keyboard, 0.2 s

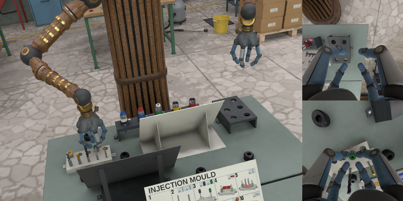R -390 985 1207, 1 100 0, 55 -1 -84, 34, tips 0 -27 178, 27 0 178, 0 27 178, -27 0 178. L 452 756 1535, 0 100 0, 53 0 85, 58, tips 0 39 179, 39 0 179, 0 -38 179, -39 0 178. Base. Camera 1884, -5 53 85, 100 10 0

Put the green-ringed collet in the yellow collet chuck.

R> f16 x11 thumb 0 7 1 index -6 0 1 middle 0 -6 1 ring 6 0 1 L> x1
